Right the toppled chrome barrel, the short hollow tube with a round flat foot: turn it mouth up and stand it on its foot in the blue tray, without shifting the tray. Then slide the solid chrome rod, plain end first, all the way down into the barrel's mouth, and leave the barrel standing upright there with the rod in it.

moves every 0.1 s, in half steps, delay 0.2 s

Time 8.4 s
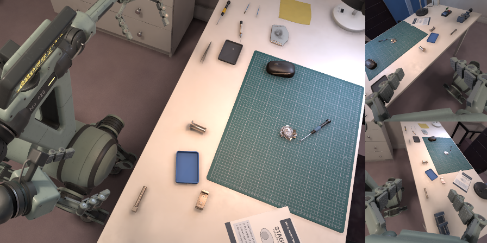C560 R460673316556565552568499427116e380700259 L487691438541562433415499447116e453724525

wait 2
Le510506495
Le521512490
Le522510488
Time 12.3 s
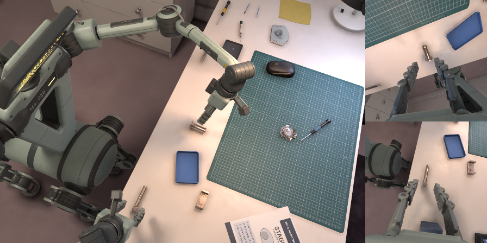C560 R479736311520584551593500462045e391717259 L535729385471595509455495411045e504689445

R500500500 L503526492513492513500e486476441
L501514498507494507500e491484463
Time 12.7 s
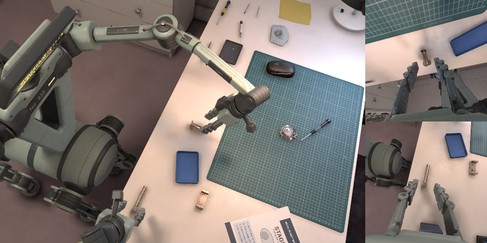C560 R479736311520584551593500462045e391717259 L536735383457589517462499407045e501684431

L500500500500500500500
hold
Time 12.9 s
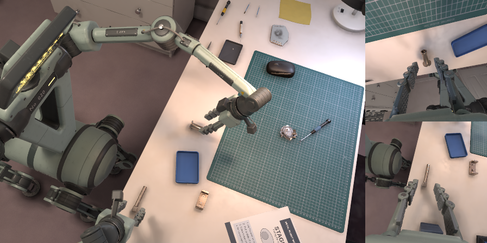C560 R479736311520584551593500462045e391717259 L536736383456588517463500407045e501684431

R500500500500498500500
hold
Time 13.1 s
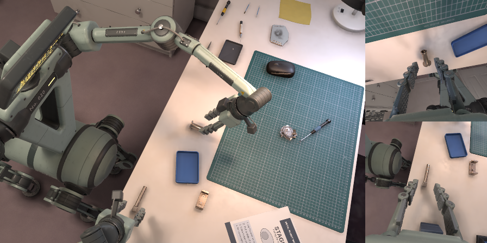C560 R479736311520584551593500462045e391717259 L536736383456588517463500407045e501684431

hold
R501508503 L499508502
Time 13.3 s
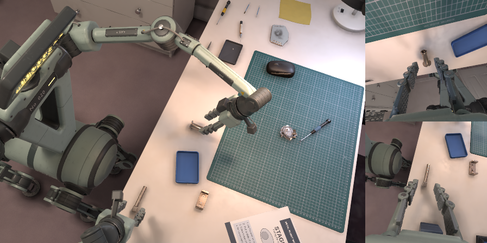C560 R479736311520584551593500463045e391717259 L536736383456588517463500407045e501684431

R501518506500500500485 L495518504500502500490
R503530509 L492530505
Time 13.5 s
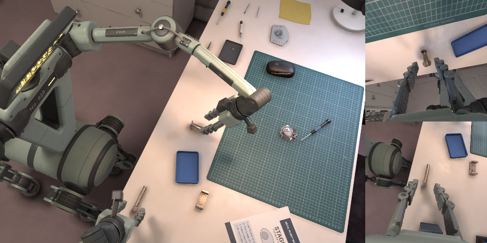C560 R479737311520584551593500463045e391718259 L536736383456588517463500407045e501684431

R504536512498502499500 L491536506
R502534511 L492534505
